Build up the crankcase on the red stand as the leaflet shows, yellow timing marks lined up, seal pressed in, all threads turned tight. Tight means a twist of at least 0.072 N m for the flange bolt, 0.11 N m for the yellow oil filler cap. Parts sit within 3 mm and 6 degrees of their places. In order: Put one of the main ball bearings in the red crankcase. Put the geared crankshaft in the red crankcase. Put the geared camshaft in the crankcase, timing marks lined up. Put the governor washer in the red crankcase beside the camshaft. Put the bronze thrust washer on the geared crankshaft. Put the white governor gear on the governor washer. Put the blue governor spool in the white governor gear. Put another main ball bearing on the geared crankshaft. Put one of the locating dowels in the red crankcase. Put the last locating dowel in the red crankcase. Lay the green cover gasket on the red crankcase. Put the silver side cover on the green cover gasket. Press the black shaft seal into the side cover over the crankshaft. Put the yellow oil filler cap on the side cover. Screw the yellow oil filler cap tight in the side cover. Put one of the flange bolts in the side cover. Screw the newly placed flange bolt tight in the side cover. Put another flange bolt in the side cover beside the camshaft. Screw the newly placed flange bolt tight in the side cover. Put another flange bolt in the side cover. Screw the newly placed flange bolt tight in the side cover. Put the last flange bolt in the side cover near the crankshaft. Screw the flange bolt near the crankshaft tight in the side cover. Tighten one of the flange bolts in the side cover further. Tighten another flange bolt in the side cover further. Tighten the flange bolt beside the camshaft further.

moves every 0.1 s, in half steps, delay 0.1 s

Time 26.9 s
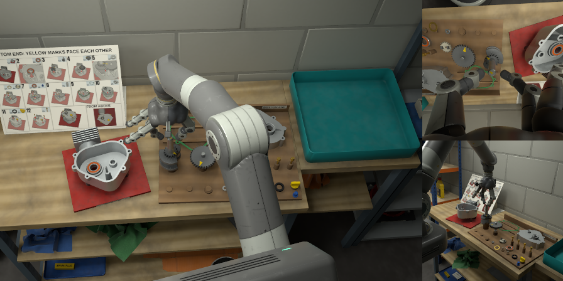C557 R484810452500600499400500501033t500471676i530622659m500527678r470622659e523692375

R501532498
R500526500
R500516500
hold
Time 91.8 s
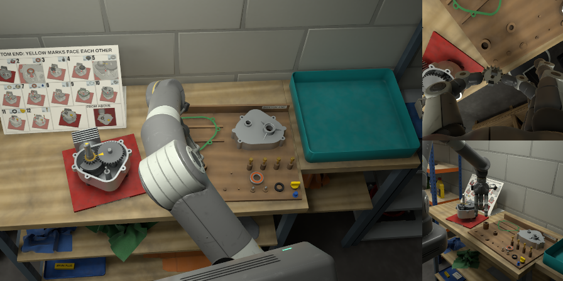C557 R478816438501600500588499452037t500469658i530595677m500529660r470594676e491696355

R386500484501452502500
R386502484502452501500
R388500484500454500500
R398500485499458502500
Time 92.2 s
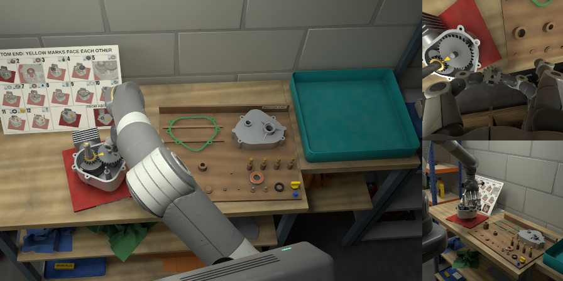C557 R453816435501600500599499488037t500469658i530595677m500529660r470594676e485702354

R416502488501464502500
R442510491501476502500
R474524497499490502500
R496524501
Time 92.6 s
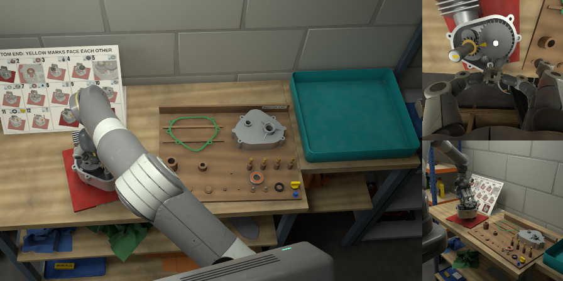C557 R436817432501600500599499511037t500469658i530595677m500529660r470594676e481707355

R502512501499500502500t500506497m500493498
hold
hold
hold
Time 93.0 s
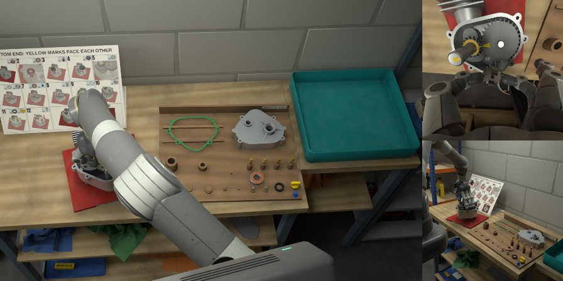C557 R436820432500600500599500511037t500469658i530595677m500529660r470594676e481707355

hold
hold
hold
R502504501505498497500
R502508501508498494500
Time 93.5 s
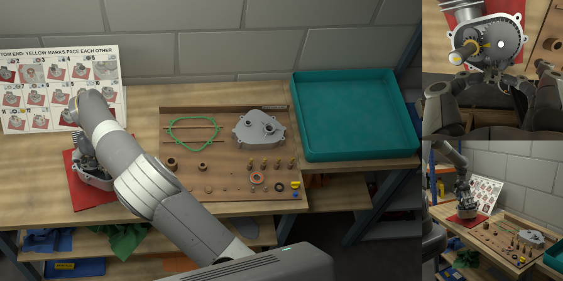C557 R436820432500600501599500511037t500469658i530595677m500529660r470594676e481707355

R501510498505498495500
R501512498505498497500
R502514501
R501514498
